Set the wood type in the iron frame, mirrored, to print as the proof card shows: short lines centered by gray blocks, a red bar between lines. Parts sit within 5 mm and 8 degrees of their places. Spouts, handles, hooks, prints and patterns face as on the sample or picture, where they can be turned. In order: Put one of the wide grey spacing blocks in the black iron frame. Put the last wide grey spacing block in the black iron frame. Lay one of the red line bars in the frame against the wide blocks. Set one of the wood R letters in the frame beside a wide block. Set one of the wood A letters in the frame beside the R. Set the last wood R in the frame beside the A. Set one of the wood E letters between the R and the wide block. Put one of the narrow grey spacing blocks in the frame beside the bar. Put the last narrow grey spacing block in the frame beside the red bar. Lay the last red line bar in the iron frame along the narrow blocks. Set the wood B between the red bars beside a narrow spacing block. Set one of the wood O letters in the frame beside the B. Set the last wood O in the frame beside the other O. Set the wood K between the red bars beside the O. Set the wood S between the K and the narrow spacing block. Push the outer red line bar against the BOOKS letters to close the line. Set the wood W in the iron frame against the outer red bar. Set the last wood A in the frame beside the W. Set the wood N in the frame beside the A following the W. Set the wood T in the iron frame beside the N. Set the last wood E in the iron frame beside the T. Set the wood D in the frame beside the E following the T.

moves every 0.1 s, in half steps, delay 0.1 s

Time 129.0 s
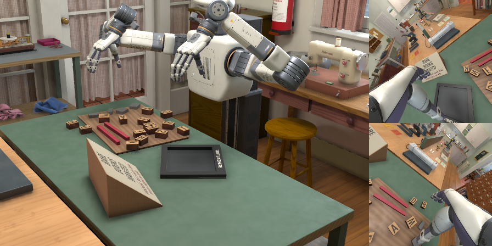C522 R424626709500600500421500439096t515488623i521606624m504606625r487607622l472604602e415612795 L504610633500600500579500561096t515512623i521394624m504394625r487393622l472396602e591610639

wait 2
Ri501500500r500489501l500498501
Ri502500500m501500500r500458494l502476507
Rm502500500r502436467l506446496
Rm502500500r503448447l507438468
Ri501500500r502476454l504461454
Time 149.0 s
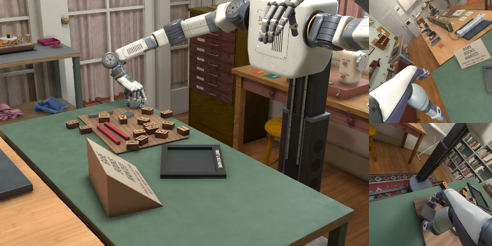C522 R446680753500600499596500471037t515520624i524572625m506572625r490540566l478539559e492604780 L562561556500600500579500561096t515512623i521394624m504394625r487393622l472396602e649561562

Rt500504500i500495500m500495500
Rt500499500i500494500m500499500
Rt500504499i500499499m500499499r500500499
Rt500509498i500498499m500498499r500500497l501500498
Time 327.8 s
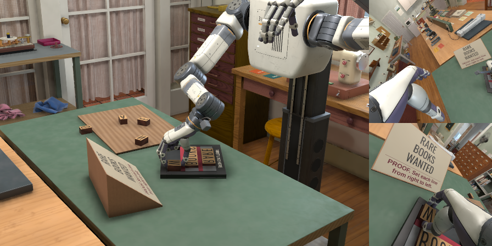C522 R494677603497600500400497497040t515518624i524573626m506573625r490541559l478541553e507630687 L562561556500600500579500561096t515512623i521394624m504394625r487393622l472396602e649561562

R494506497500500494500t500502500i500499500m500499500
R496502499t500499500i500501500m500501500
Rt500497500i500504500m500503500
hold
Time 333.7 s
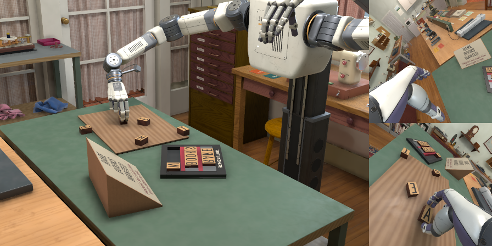C522 R438677708500600500531500405047t515515624i524578626m507577626r490540566l478539560e487599776 L562561556500600500579500561096t515512623i521394624m504394625r487393622l472396602e648561562

Rt500504500i500494500m500494500
Rt500499500i500494500m500499500
Rt500500499i499499500m500499500
R500500500t501506499i499498499m500497499l501500499
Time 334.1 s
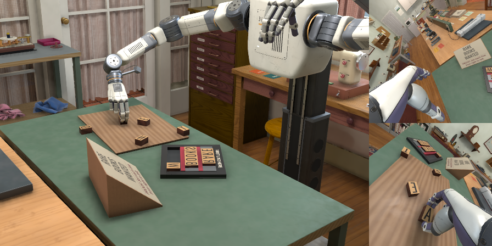C522 R438677708500600500531500405041t515516625i524572626m507573626r490540566l478539560e487600776 L562561556500600500579500561096t515512623i521394624m504394625r487393622l472396602e648561562

R500490500t501508499r500500497l501500497
R500478500m500496499
R500466500i500497500r500500497
R500462500r500500497l500500498
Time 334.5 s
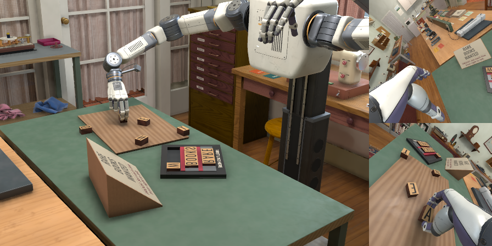C522 R438675708500600500531500405040t515518624i524573625m507573626r490540563l479539557e487599776 L562561556500600500579500561096t515512623i521394624m504394625r487393622l472396602e648561562

R500472500l500500498
Re500490503
Rt500506500r500501498l500501498
hold
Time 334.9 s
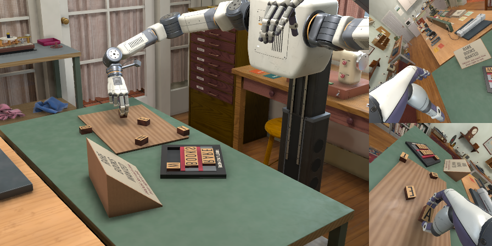C522 R438670708500600500531500405040t515518624i524573626m507573626r490540560l479540555e488596778 L562561556500600500579500561096t515512623i521394624m504394625r487393622l472396602e649561562

hold
R509496484501494501500
R519492466501486501500
R532490443501478501500
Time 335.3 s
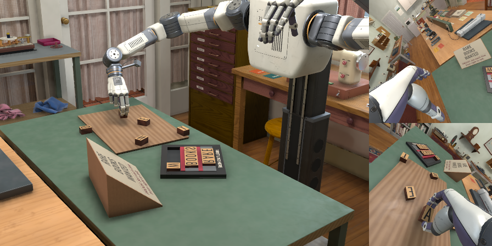C522 R439670706500600500533500406040t515517625i524573626m507572626r490541559l479540554e487596777 L562561556500600500579500561096t515512623i521394624m504394625r487393622l472396602e649561562

R543492428503472500500
R552494409503464500500e476514449
R558496399503460500500e472514438
R562496392501458501500
